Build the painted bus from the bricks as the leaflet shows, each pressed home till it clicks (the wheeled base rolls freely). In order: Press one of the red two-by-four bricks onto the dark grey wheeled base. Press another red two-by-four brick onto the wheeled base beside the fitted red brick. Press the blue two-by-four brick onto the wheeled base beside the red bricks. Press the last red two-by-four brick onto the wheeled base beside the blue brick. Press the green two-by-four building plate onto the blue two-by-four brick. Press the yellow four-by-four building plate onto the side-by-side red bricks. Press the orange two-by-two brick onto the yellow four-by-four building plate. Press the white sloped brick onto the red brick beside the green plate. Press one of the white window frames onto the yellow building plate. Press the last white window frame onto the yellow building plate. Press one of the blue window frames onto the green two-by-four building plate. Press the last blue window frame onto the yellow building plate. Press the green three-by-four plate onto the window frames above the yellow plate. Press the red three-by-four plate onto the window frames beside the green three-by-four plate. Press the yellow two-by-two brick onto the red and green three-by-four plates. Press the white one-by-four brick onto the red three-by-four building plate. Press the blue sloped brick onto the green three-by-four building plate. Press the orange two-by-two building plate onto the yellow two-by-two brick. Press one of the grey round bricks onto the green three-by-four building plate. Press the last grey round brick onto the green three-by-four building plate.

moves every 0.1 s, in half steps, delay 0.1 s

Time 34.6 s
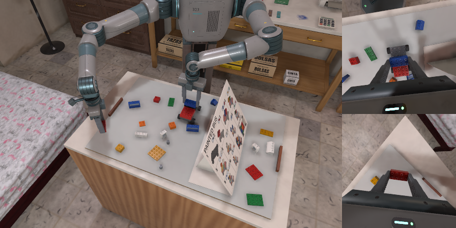C548 R407734443500600500480500598063e400656528 L519734480500600500592500460062e601645488

L502532504e493516499
L502524501e493514499
L500518500
L502512501
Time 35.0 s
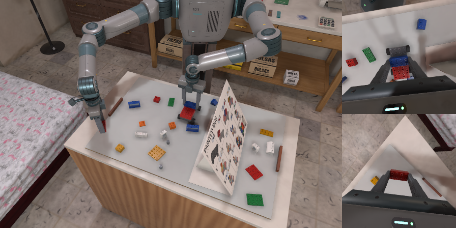C548 R407734443500600500480500598063e400657528 L519739480500600500592500460062e600647488

L504510501
L507506498
L506504499
L504508501500502500500
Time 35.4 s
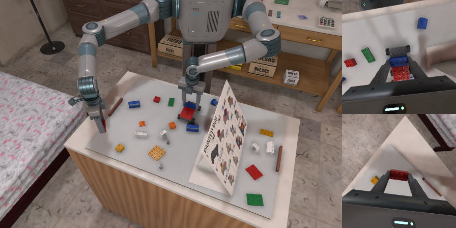C548 R407734443500600500480500598063e400657528 L519740480500600500592500460062e600648488

L502520501
L502532501
L502534504
L502532504
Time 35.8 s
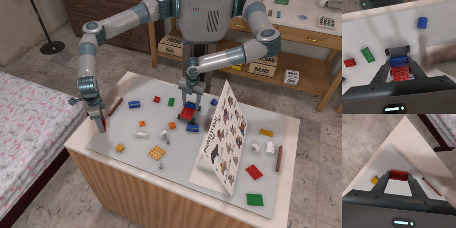C548 R407734443500600499480500598063e400657528 L519741480500600499591500460062e600649488

hold
hold
hold
hold
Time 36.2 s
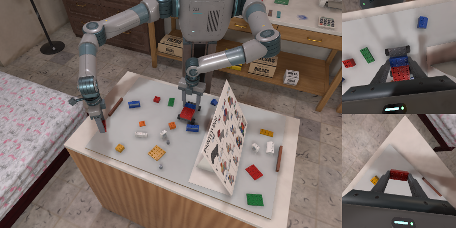C548 R407734443500600500480500598063e400657528 L519741480500600499591500460062e600649488

hold
hold
L503514505
R506498502 L503502505
R528496510500498500500 L502498504
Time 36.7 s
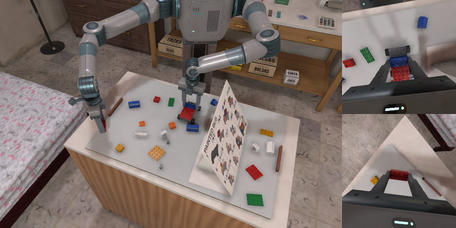C548 R407734443500600500480500598063e400657528 L519741480500600499591500460062e600649488

R555494522500496500500 L502498504502500501511
R589490537500490500500
R614488547500484500500e495488506 Le500504500
R630488552501478498500
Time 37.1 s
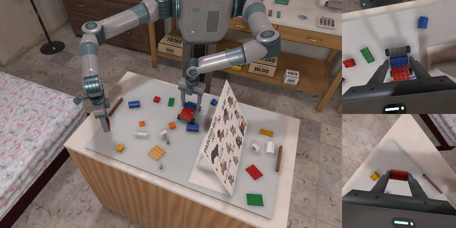C548 R416734446500600499477501597063e398656530 L519741480500600500592500460073e600649488

R635490553501474498500 L503492503
R636490555501470498500 L504472501
R636492555501466498500 L512448505
R638490556501462498500 L543436517500498500500
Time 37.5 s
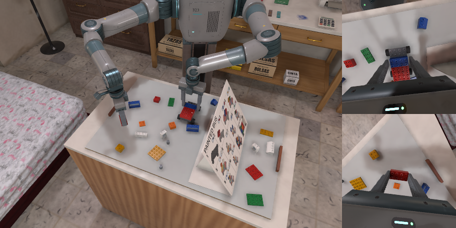C548 R437732454499600499463501593063e399654530 L519739480500600500592500460073e601646488

R639490554501458498500 L580438529500496500500
R639490554503458500500 L610452539500490500500
R639490554503456500500e541492453 L627466544500486500500e620462518
R637490553500456500500e545488452 L634478548500484500500
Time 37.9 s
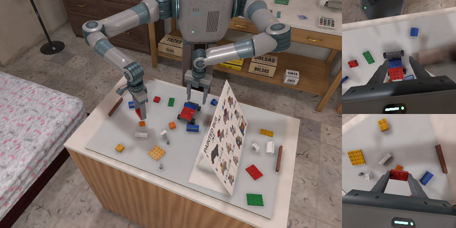C548 R459731463500600500443500582063e403654524 L531730484499600500593501463073e617639489

R635490553500456500500 L636484549501482498500
R633492555501458498500 L636488549501480498500
R636490555501458498500 L634490551501480498500
R636490555501462498500 L631492548501482498500
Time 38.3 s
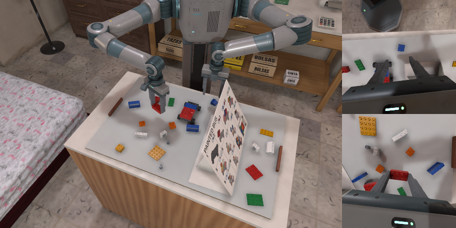C548 R481730471500600500425500566063e412653516 L553728491499600499596500472073e637636495

R636492555500464500500 L621492545501484498500e614492550
R636492555500468500500 L603494538501486498500
R635496553500472500500 L578494531501490498500
R629502551501476498500e598500441 L549496519
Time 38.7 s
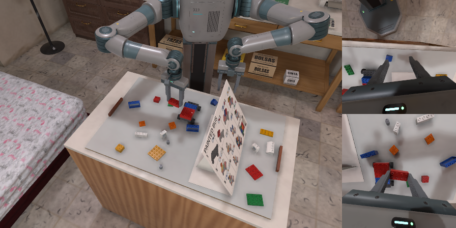C548 R503728479499600499413500550063e425652505 L571726498499600499598500481073e654635503

R617510547501482498500
R586524534501488498500
R553534523
R525530513
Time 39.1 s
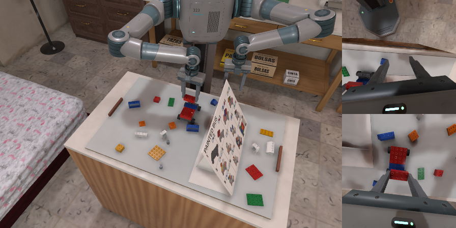C548 R521731485499600500409500541063e438654498 L576726499500600500598500482073e657635504

R509518508
hold
hold
hold
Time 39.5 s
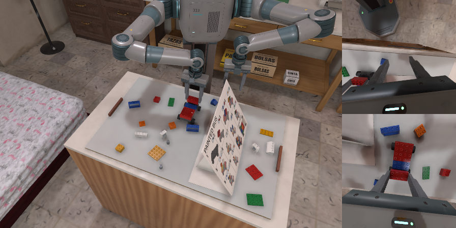C548 R523734486500600500408500540063e439655498 L576726499500600500598500482073e657635504

hold
hold
hold
R497498503 L497498503
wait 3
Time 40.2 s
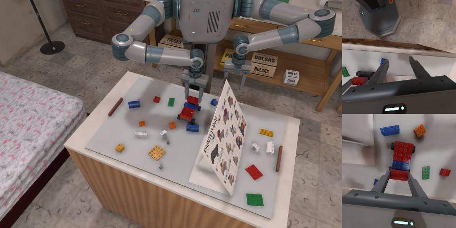C548 R522734487500600500408500540063e439655498 L576726499500600500598500482073e657635504

hold
R499502504
R498506506499498502500
R498516506
R499524504
R499526502
